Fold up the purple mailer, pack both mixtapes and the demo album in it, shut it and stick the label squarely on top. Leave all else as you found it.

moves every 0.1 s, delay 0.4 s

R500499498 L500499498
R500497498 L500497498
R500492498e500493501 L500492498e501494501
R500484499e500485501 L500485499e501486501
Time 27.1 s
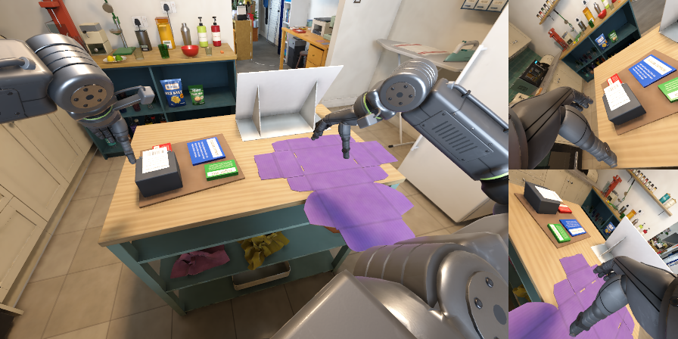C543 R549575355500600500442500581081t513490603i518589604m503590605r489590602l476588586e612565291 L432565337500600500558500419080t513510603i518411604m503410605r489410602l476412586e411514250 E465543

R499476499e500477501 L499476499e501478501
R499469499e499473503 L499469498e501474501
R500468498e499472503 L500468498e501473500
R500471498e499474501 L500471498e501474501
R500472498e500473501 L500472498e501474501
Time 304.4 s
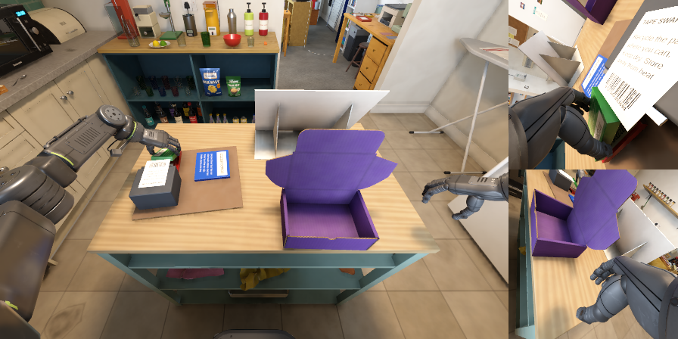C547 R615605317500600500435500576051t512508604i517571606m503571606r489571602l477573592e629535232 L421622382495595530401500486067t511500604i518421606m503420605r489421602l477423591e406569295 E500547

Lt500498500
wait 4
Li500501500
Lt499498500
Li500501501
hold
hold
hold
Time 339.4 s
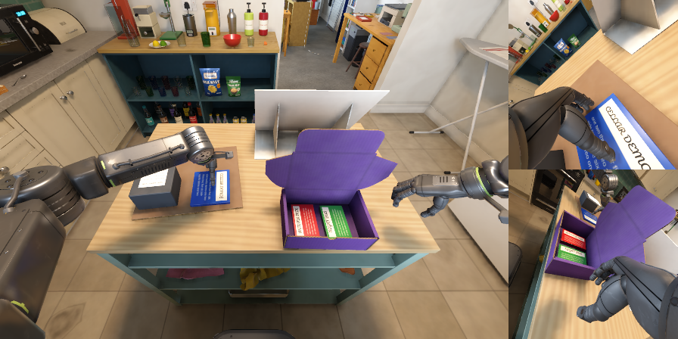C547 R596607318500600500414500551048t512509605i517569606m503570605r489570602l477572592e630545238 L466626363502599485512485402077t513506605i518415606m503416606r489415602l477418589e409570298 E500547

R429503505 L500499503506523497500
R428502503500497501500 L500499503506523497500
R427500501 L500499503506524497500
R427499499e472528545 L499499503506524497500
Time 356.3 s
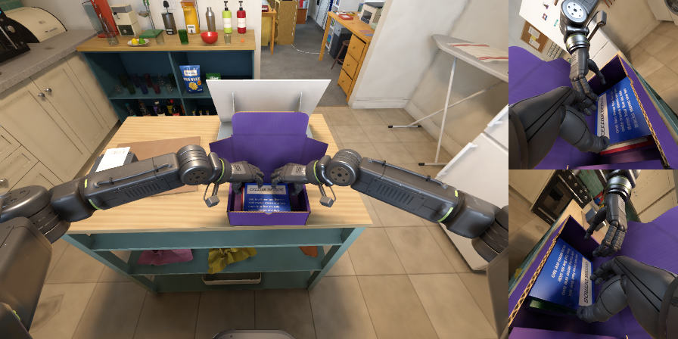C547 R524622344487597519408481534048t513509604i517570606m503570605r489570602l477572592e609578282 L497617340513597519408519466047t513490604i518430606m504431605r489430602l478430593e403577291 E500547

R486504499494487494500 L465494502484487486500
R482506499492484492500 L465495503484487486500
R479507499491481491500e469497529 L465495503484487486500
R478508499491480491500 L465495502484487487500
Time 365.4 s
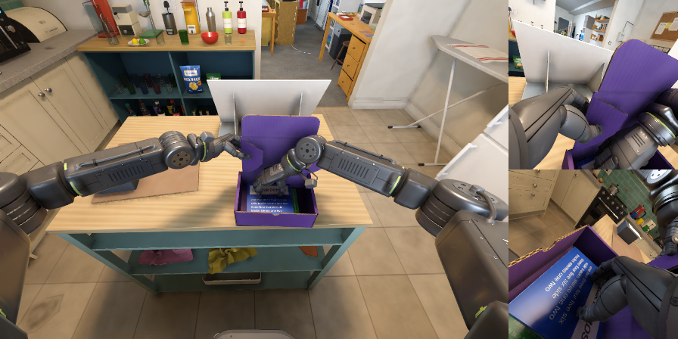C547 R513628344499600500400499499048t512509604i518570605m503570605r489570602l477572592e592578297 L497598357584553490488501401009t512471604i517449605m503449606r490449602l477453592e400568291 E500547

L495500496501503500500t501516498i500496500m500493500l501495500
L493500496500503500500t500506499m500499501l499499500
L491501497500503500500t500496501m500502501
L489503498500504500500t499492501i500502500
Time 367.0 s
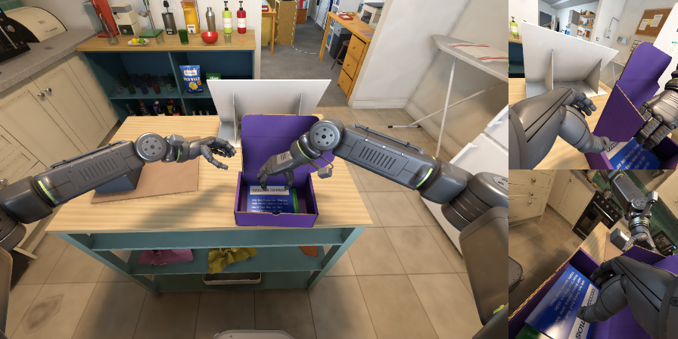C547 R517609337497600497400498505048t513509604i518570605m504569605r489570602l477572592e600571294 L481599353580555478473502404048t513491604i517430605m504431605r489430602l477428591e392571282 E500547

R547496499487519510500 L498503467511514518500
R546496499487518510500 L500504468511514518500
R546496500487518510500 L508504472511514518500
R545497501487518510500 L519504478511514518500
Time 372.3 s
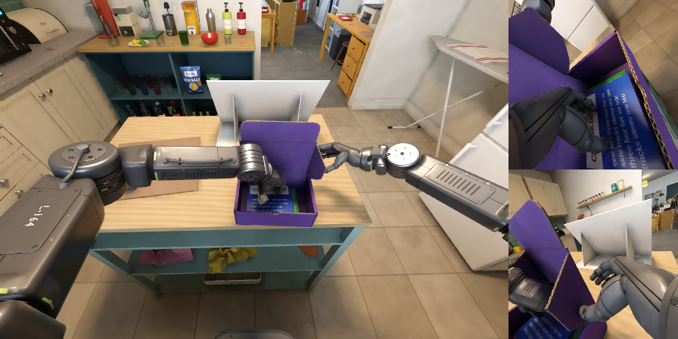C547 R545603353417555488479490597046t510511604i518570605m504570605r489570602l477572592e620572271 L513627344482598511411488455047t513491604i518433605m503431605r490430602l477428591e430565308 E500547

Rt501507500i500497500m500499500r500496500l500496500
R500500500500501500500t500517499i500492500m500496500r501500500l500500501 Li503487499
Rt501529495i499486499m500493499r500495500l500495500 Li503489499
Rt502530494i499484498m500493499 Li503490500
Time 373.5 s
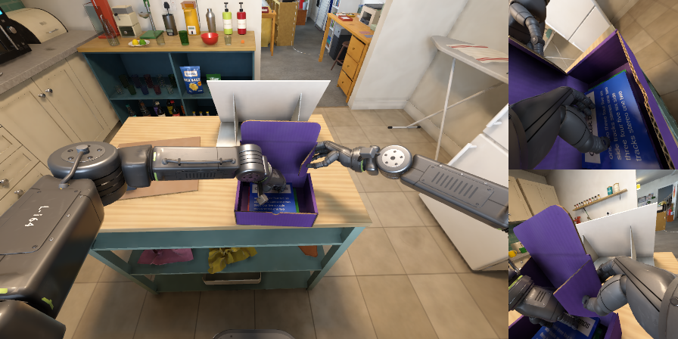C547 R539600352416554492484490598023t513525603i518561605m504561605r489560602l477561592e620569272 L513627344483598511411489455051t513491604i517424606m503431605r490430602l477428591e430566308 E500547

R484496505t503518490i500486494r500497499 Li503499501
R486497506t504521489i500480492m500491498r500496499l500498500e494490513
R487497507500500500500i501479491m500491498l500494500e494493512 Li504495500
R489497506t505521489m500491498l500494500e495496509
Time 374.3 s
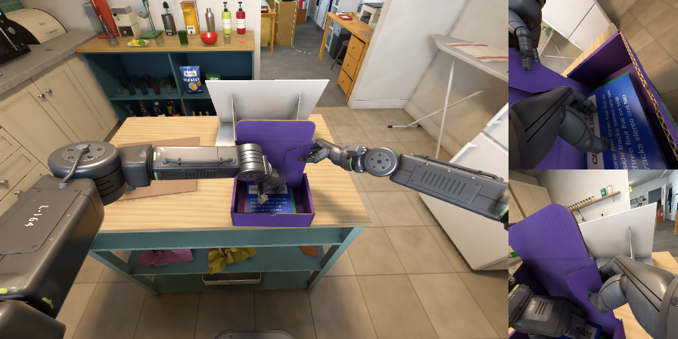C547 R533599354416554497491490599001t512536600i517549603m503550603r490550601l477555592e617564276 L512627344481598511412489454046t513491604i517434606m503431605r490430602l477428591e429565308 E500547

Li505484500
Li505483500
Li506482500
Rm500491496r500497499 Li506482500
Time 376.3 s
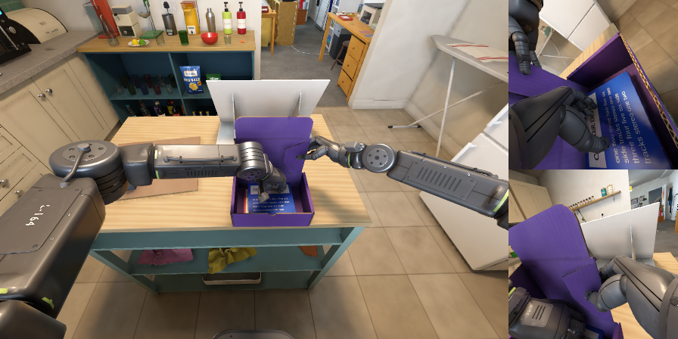C547 R533599357416554497490490599000t513535602i516548604m504548604r490547601l477549592e617565277 L513626345481598511412488455050t513491604i521427606m503431605r490430602l477428591e430565308 E500547

Li499494500
Ri499479489m504490494 Li498495500
Li498496500l499499500
Li497496500
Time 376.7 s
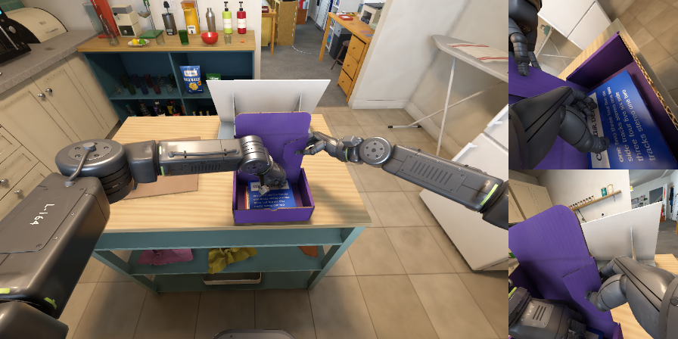C547 R532598361416554497490490599000t513535602i517548604m500547603r490547601l477547592e615567279 L513626349480598510412487455050t513491604i521426606m503431605r490430602l478429592e433565308 E500547

Rm500488493r500497499 L497506501i497497500l499498500
L497503500t500506500i497490499m500493500r500493500l499492499
L497497497t500509500i497487498m500491500r500491500l499490497
L497486489i497486498l499490497
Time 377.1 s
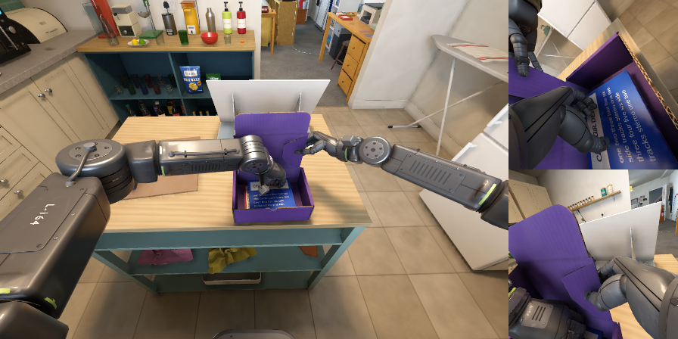C547 R532599362416554497490490599000t514534602i517547605m504547603r490546600l477546592e614568280 L513626349480598510412487455050t513491604i520427606m503431605r490430602l477429592e433565308 E500547

L499471475i498489498r500496500
L499457465501498499500i501502501
R499499497 L499451462504496497500i502507501l500502501e483476498
L496450469508493495500i502508501e482475497
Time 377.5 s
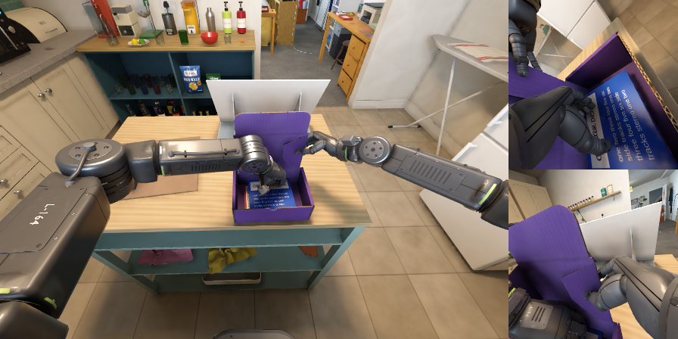C547 R532598361416554497490490599000t514534602i517547605m501546603r489546601l477546592e614568279 L513626348480597510412486455063t513497604i517418605m503424605r489423602l478422590e433565308 E500547

Rt503528484m503489493 L494451479512490493500
L492452486515488491500
L492451489517487490500
L492451490517487489500e487480495
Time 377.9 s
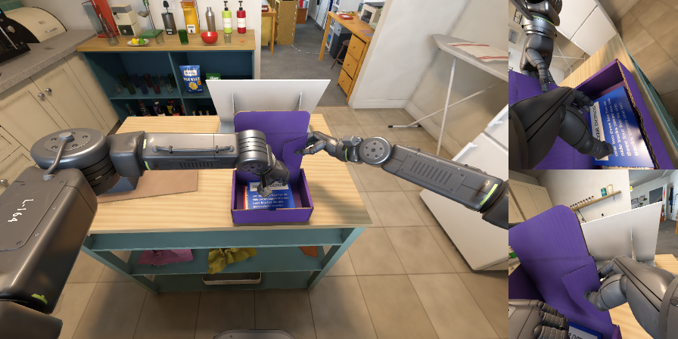C547 R532599361416553497490490599000t514534602i517547605m501546603r489545600l477546592e615567279 L513613338481597512413489452067t513500604i517418605m503422605r489421602l477418589e428559307 E500547

L492451491518486489500e490469495
L495451495517487489500e496459495
Rt501526487i499480490 L499450502517487489500e505454495
Rt500518492i499484493m503491494r501499500 L506449512516487490500e514449495
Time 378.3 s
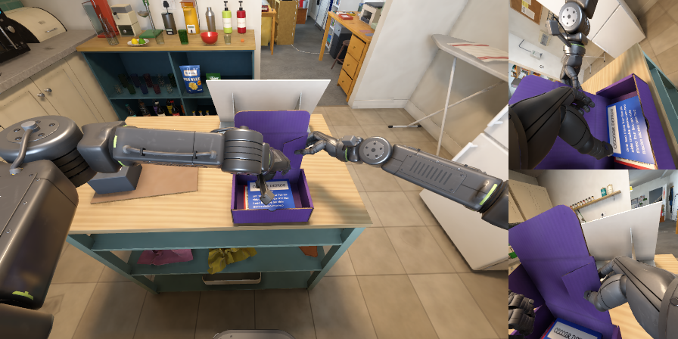C547 R532599361416553497490490599000t514534602i517547605m501546603r489545600l477546592e615567279 L511597334488596527420506440066t513500604i518421605m503422605r489421602l477420590e423553306 E500547

L513448522516487490500e523446494
Rt500518492 L518446530516488491500e530445492
Rt499519491i497486493 L521445535516488491500e532457493
L520448538515489492500e529473497
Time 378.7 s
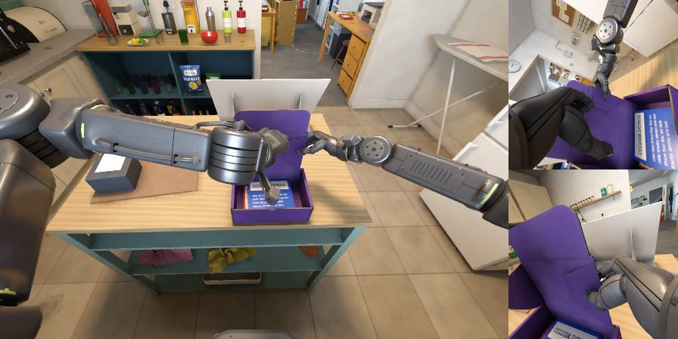C547 R532598361416553497490490599000t514534603i517547605m501546603r489545600l477546592e615567279 L510582334494590542430526433066t513500604i518421605m503422605r489421602l477420590e421540304 E500547

L516457543513491492500e525488500
L510470551510493494500
Ri500485492r500498499 L503486559
L499501557
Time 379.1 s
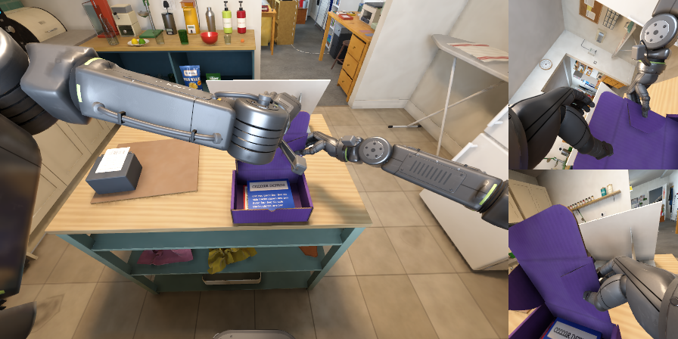C547 R532599361416554497490490599001t515533603i520546605m503545602r490545601l477546592e615567279 L516565343496582557444545431066t513500604i518421605m503422605r489421602l477420590e429523302 E500547

L496516546
Ri497486493 L496523530e505519508
Rt499522490 L497524515
Rt499521490 L498518505
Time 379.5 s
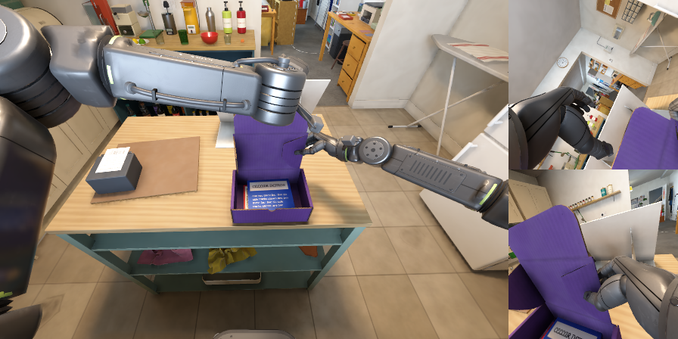C547 R532599361416554497490490599000t514533603i519547605m503545602r490545601l477546592e614567279 L520553363495575566454557432066t513500604i518421605m503422605r489421602l477420590e437521303 E500547

Rt499520491i499485493 L499510501
Rt500523489i500483492m502490494
Rt501527486i500481490m502489493r500498499
Rt502530483i500479488m501488492r500497499
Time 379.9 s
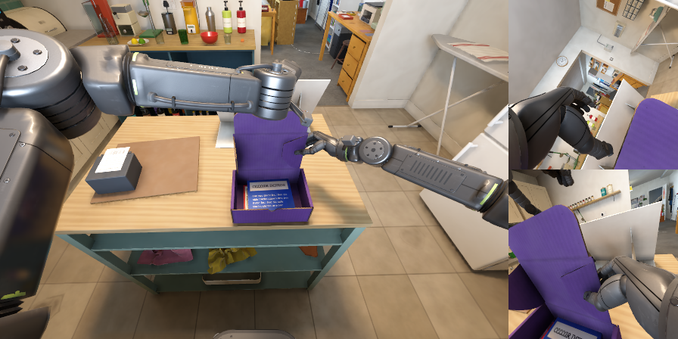C547 R532598361416554497490490599000t514533603i517547604m503545602r490545600l477546592e615567279 L520559373495575566455558432066t513500604i518421605m503422605r489421602l477420590e439526305 E500547

Rt501527485i500480489m499489493
Rt502528484m502488492
Rt501527485i498481490m501489493
Rt499520491i498486493m498492495r500498499
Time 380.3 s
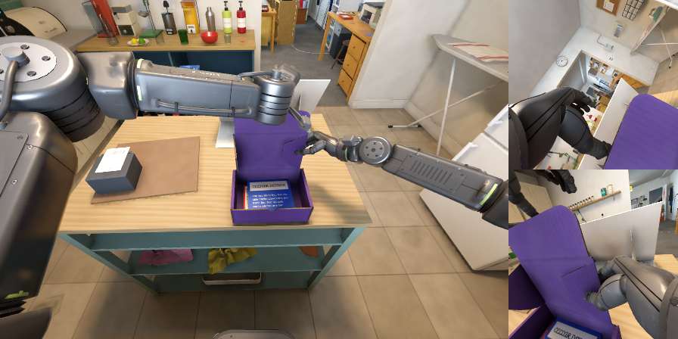C547 R532598361416553497490490599000t514533603i516547604m503545602r490545600l477546592e615567279 L520561373495574567454558432066t513500604i518421605m503422605r489421602l477420590e439528306 E500547

hold
L497499498
Rt501523488i503482491m500490494 L497499498
Rt502527485i502480489m500489493r501497499
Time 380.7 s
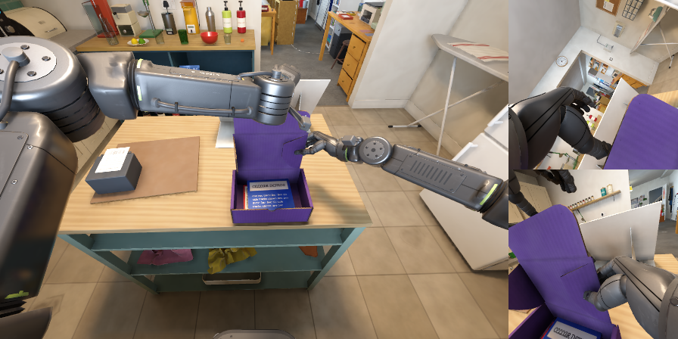C547 R532599361416554497490490599000t514533603i518546604m507546602r490544600l477546592e614567279 L520561373495574567454558432066t513500604i518421605m503422605r489421602l477420590e439528306 E500547

Rt502530483i502478488m500488493r501497498
Rt501528485i500482490m498490494
Rt499521490i499487494m497492495r500498499
Rr500499499
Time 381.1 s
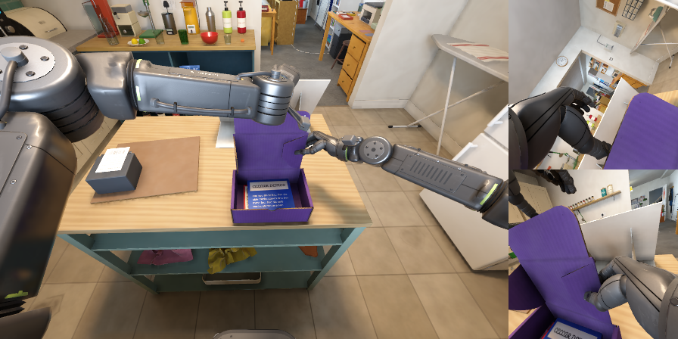C547 R532598361416554497490490599000t513533603i515546604m505546602r489545601l477546592e615567279 L519561373495574567454558432066t513500604i518421605m503422605r489421602l477420590e438528306 E500547

Rt499520491m499492495 L499500498
Ri498487494 L499500495
L498500491500501500500
L498500483500502500500
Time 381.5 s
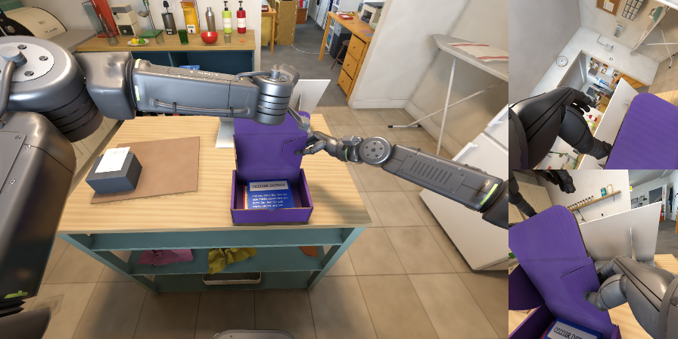C547 R532598361416554497490490599000t514533603i518546604m505545602r490544600l477546592e615567279 L519561373495574567454558432066t513500604i518421605m503422605r489421602l477420590e438528306 E500547

L498501476499502500500
L499503470496501500500
Rt499522490i496489495r500499500 L499505469493501500500e496494497
Rt500526487i496488494m501491495 L500509470489500499500t500501500e498495498
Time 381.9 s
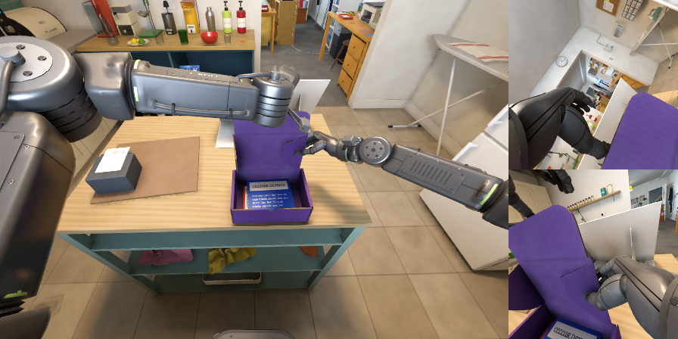C547 R532598361416554497490490599001t514532603i520546604m503545602r490544600l477546592e614567279 L519561372496574567454558432066t513500604i518421605m503422605r489421602l477420590e438528306 E500547

Rt502530483i497486492m501490494r501497499 L500514472486500499500e498497499
Rt504533480i499483490r501495498 L500518476483500499500t501503500e499501500
Rr501494497 L500522480481500500500t501504500e499504501
Rt506534480i500485492 L499526484479500499500t501505500e500507502
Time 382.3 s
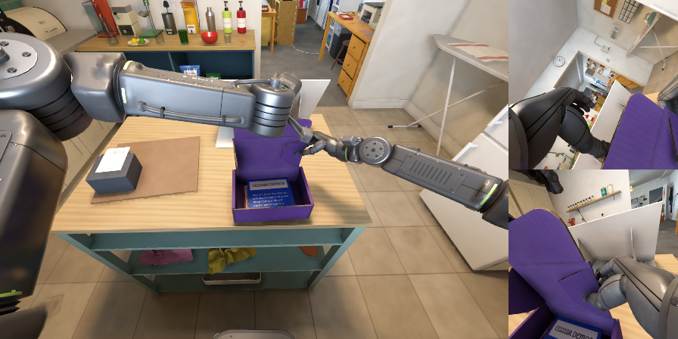C547 R532598361416554497490490599001t513531604i520544604m503545602r490546600l477546592e615567279 L519562364497577564453556431064t512498604i518421605m503422605r489421602l477420590e436527305 E500547

Rt507534480i499487493 L499528488477500499500t502505500
L499529492477500499500t502506500
Rt510535479i499490494r501492496 L499530496478500499500t503507499
Rt511536479i499493496 L499531500481500499500t504509499
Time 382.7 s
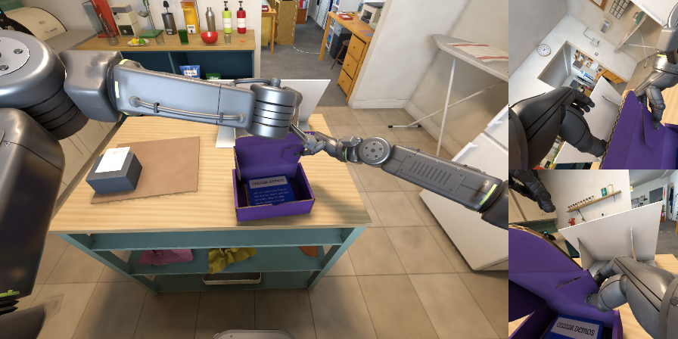C547 R532599361416554497490490599000t510530604i517542603m507545601r490548601l477546592e615567279 L520569355498588547454541421063t512498605i518421605m503422605r489421602l477420590e435526305 E500547

R500497500t513537479i499495498r501490495 L499530504485500499500t505510499
Rt515537478i499498499m497490494 L499524504490500499500
Ri499498499r500489495 L499517503494500499500t506509499
Rt517537477m497489493 Lt507507498
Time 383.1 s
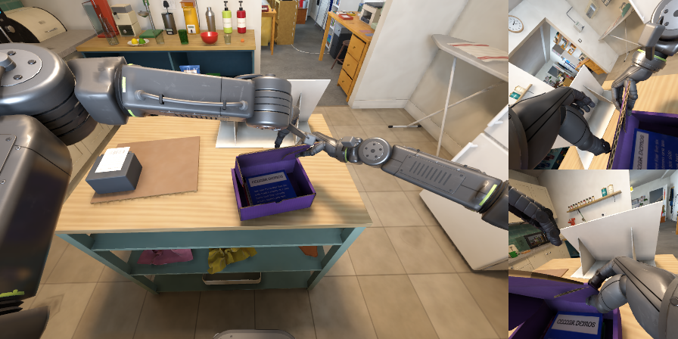C547 R532599361416554497490490599000t507529604i518538601m507544601r490552602l477546592e615568279 L520578352499597523454520414062t510496605i518421605m503422605r489421602l477420590e435530306 E500547

Rt518537478 L499504498501500500500t508506498
Rt519537478r500488495 L499496492504500500500
L500489486507500500500t508505499
Rt520537477i500499500 L500483481509499499500t508505500e497486496
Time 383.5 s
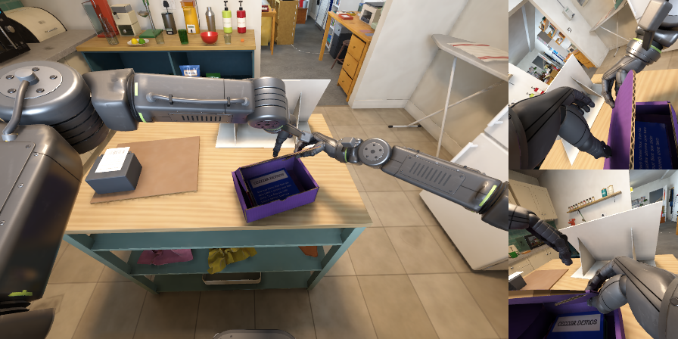C547 R532599361416554497490489599000t504529603i517537601m506545602r490555602l477546592e615568279 L520585353499599510454509412067t510501605i518421605m503422605r489421602l477420590e436535307 E500547

Rt520538476 L500481480509499500500
Ri500499500r500488494 L499484484t507508499
L499491490504500500500t507509499
Rr500488494 L499495495t508509499
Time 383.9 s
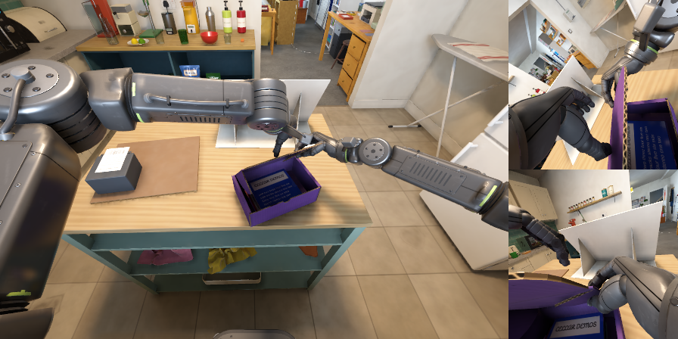C547 R532599361415553497490489599000t505530603i517537601m506545602r490555602l477546592e615568278 L520584351499599514453511412064t512498604i518421605m503422605r489421602l477420590e435534307 E500547

Rm498488493 Lt507509499
hold
hold
R500499501t517531484i500499500m498490495r500492497 L500500498
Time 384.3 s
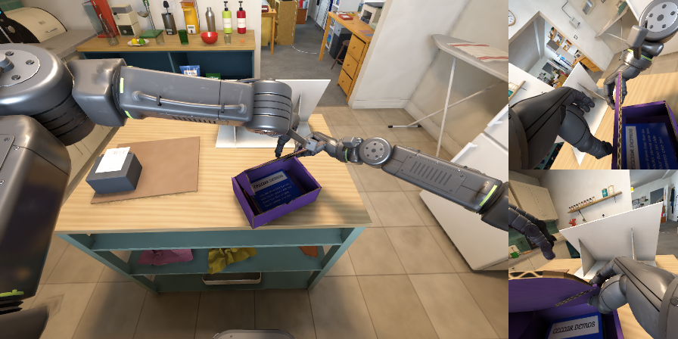C547 R532599361415553497489489599000t505530603i517538602m506546602r490556602l477546592e615568279 L520579347499598520454517413065t513499604i518421605m503422605r489421602l477420590e434530306 E500547

R500500502t507511497i500499500m499497499r500497499 L500500498
R499502503499500499500t500499500i500501500m501500500r500501500l500501500
R499503504499499500500i500502500m501501500r500501500l500502500
R499504504499497500500t501499500i500503500m501502500r500502500l500503500 L499499499501498500500t503506498
R499505503501496500500t501500499i500503500m501503500r500503500l500503500 L500498499502497499500t502504499
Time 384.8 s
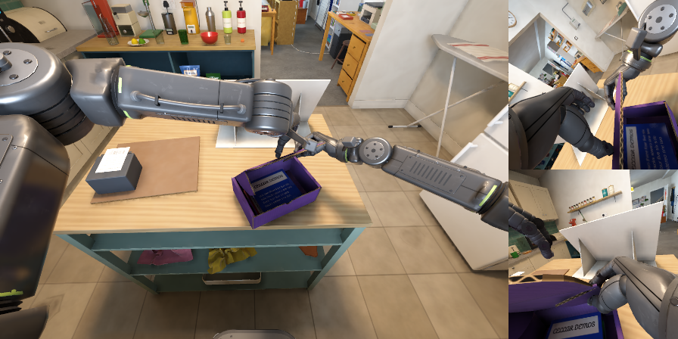C547 R532599361415553497489489599000t505530603i517538602m506546602r490556601l477546592e615568279 L520579347499598521453518413066t513500605i518421605m503422605r489421602l477420590e434530306 E500547

R500503502503495500500t503496499i500508501m501507500r500506500l500506500 L501497499503494499500t500502499
R501502500506494501500t507491500i501516503m499514502r500509501l500513500 L502497498504491499500t501500500
R501501499507494502500t510484500i501522503m498519502r499515501l500515501 L503496498505489500500t499498500e517489499
R502501498508494502500t511481500i500521502m498518502r499515500l500518500 L504496497505488500500t500496500e521481496
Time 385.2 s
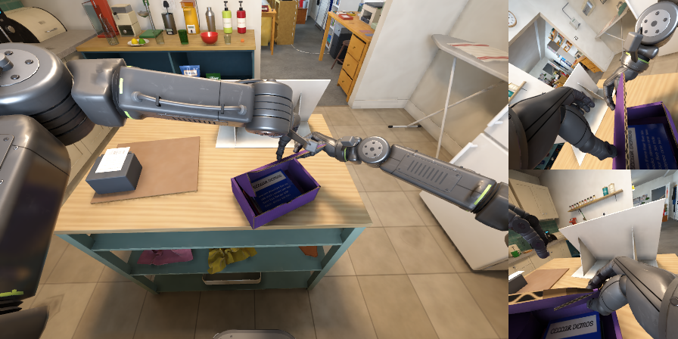C547 R532600362415553495488490599005t503526604i517540602m506547603r490558602l477547592e613570280 L520579346499598521454518413070t517504604i518421605m503422605r489421602l477420590e435530306 E500547

R504501498506495502500t509484500i500515501m498511501r499509500 L504495498506488500500t499496500e523477494
R506502498505496501500t507489500m498504501r500502499 L504495498505488499500t500497500e524477493
R508502499m499500500r500498500 L504495498505488499500t500498500e525477491
R511502501501500500500t502499500m499499500r500496500l500501500 L503496498505488499500t500498500e526478490
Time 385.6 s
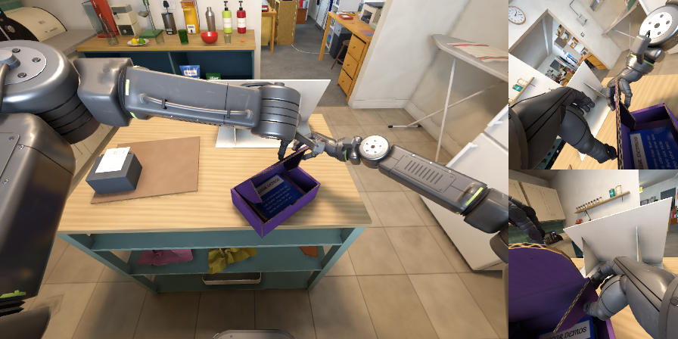C547 R533601363416553492482485597027t508517603i518554604m506560604r490568603l477559592e612575279 L521579346498597524461521410071t516505603i518421605m503422605r489421602l477420590e438529306 E500547

R515501504499502500500t498503501r500496500 L502497498504491500500e522482491
R519501506497502499500t496507501r500496500 L501497499503493500500t501498501
R521501509497502497500t495507501r500497500
R520502511498500495500t497506500 Le505497498
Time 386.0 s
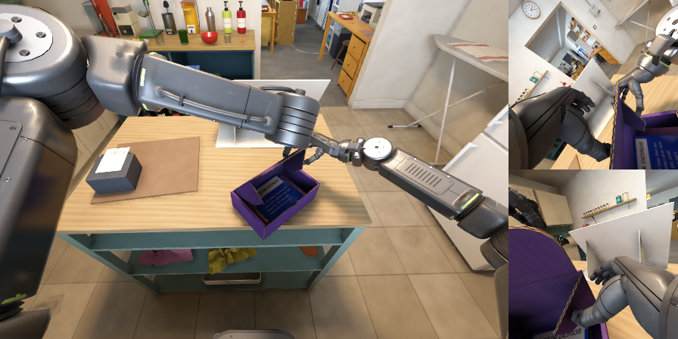C547 R534602363415552491477479595056t517501604i518569605m504570605r489576602l477571592e611579278 L522577346494595529474527407066t513500603i518421605m503422605r489421602l477420590e445521304 E500547

R517504512501495492500 L499499499t502499500
R513507512504489489500
R510509512507485486500 Lt502500500
R508509513509483485500 Lt502501500
